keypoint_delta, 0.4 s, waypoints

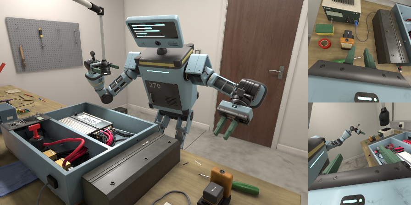R -272 159 1149, 72 7 -69, -69 11 -72, 110. L 238 306 597, -58 65 -49, -67 -3 74, 26. Camera 502, 0 31 95, 100 -1 0

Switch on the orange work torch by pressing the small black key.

R500500500 L471534430537524484549522497
